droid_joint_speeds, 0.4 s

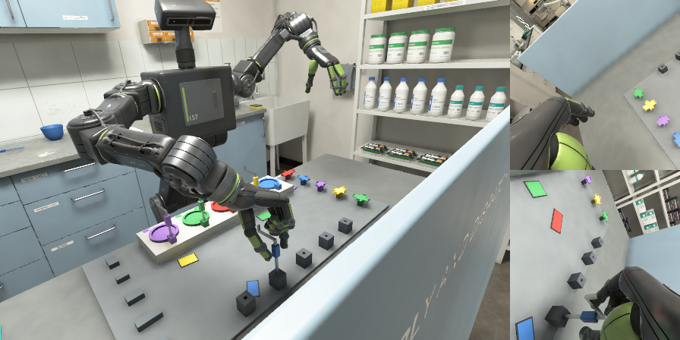R joints 83 36 -83 52 119 -60 -93, 665 -226 96, 43 1 -90, -1 100 0, 15, tips 15 26 125, 15 67 125, 6 44 74, -10 40 66, -22 39 59. L joints -7 129 28 123 104 -58 53, 414 258 300, 0 0 -100, -100 0 0, 96, tips 15 12 123, 21 -106 124, 4 -106 125, -13 -107 122, -28 -104 102. Torso joints 435. Base. Camera 961 -511 423, -70 59 -39, 66 75 -6

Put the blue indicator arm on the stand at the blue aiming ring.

[0.00, 0.00, 0.00, 0.00, 0.00, 0.00, 0.00, 0.92, 0.000, 0.015, 0.000, 0.001, -0.009, -0.001, 0.000, 0.000, 0.000, 0.000, 0.000, 0.000, 0.000, 0.000, 0.000, 0.00, 0.00, 0.00, 0.00, 0.00, 0.00, 0.00, 0.00, 0.000, 0.000, 0.000, 0.000, 0.000, 0.000, 0.000, 0.000, 0.000, 0.000, 0.000, 0.000, 0.000, 0.000, 0.000, 0.000, 0.000, 0.000, 0.000]
